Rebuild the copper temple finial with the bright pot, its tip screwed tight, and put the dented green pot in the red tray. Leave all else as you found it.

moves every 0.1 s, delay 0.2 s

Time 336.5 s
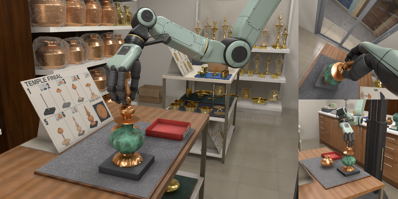C515 R482555462501600500434500425034t519529649i531583650m509582650r487548579e578526504

R501500499500534500500
R500500499501534500500
R499500500501535501500
R500500500501535501500
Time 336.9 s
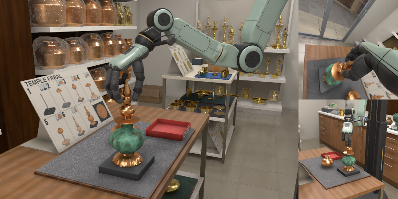C515 R482555462500600499405500469034t519529649i531583650m509583650r487549580e586529501

R500500499501535500500
R500500499501535500500
R500500500501535500500
R500500500501537500500
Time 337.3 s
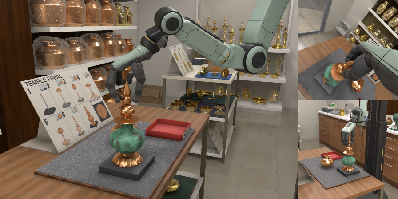C515 R482555462499600499403500523034t519529649i531583650m509583650r487549580e586528495

R499500499501539499500
R499500499501539499500
R500499500501540499500
R500499500501541499500
